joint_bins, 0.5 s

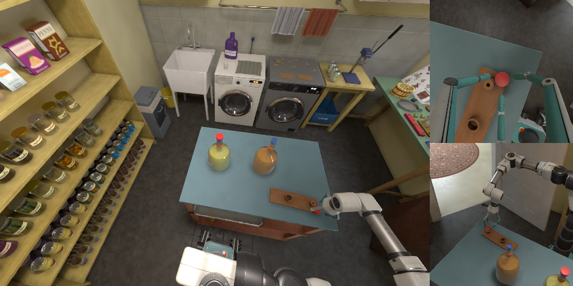R joints 83 91 -94 104 -104 71 25, 429 -531 66, 18 -15 -97, -97 15 -20, 60, tips 0 -37 200, 31 18 199, -31 18 199. Torso joints 421. Base. Camera 52 6 1066, 56 15 -81, 24 -97 -1

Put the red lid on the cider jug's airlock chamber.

136 109 105 85 165 134 96 87 128 128 128 128 128 128 128 128 128 131 128 128 128
